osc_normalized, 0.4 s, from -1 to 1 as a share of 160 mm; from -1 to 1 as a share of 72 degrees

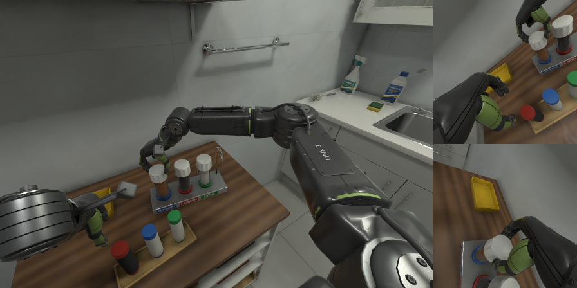R 587 -114 171, 2 -2 -100, 71 70 0, 51, tips 17 14 124, 23 80 125, 6 79 125, -10 43 56, -22 41 51. L 416 60 213, 0 0 -100, -100 0 0, 47, tips 15 -16 124, 24 -77 125, 7 -78 125, -10 -40 66, -21 -39 60. Base. Head -32 36. Camera 97 -47 612, 68 -43 -59, -53 -85 0

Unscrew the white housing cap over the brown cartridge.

[0.000, 0.002, -0.003, -0.003, 0.008, 0.491, 0.25, -0.008, 0.003, 0.000, 0.006, -0.002, 0.000, 0.000, 0.000, 0.000, 0.000, 0.000, 0.000, 0.000, 0.000, 0.000, -0.002, 0.000, 0.001, 0.000, 0.000, 0.000, 0.02, 0.000, 0.000, 0.000, 0.000, 0.000, 0.000, 0.000, 0.000, 0.000, 0.000, 0.000, 0.000, 0.000, 0.000, 0.000, 0.000, 0.000, 0.000, 0.000, 0.000]
